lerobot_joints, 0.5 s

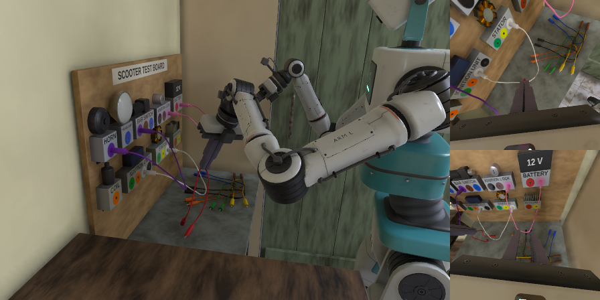R joints 32 15 -6 122 31 -101 21, 556 -177 1045, 68 30 -67, 17 -95 -25, 26. L joints 57 27 -52 101 46 -91 13, 567 98 953, 43 -16 -89, -63 -76 -17, 1. Torso joints 392. Base. Camera 211 958 1320, 31 -89 -33, -94 -33 3
{"right_j1.pos": 31.6, "right_j2.pos": 14.9, "right_j3.pos": -6.4, "right_j4.pos": 121.8, "right_j5.pos": 30.6, "right_j6.pos": -101.1, "right_j7.pos": 21.3, "right_grip.pos": 20, "left_j1.pos": 56.7, "left_j2.pos": 26.9, "left_j3.pos": -52.4, "left_j4.pos": 101.0, "left_j5.pos": 46.2, "left_j6.pos": -91.2, "left_j7.pos": 12.6, "left_grip.pos": 1, "t1.pos": 391.8, "forward.pos": 0.0, "left.pos": 0.0, "turn_left.pos": 0.0}

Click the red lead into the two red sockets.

{"right_j1.pos": 31.6, "right_j2.pos": 14.9, "right_j3.pos": -6.4, "right_j4.pos": 121.8, "right_j5.pos": 30.6, "right_j6.pos": -101.0, "right_j7.pos": 21.3, "right_grip.pos": 20, "left_j1.pos": 50.0, "left_j2.pos": 19.3, "left_j3.pos": -60.2, "left_j4.pos": 105.2, "left_j5.pos": 36.8, "left_j6.pos": -92.0, "left_j7.pos": 23.6, "left_grip.pos": 0, "t1.pos": 391.8, "forward.pos": 0.3, "left.pos": 0.0, "turn_left.pos": 0.0}
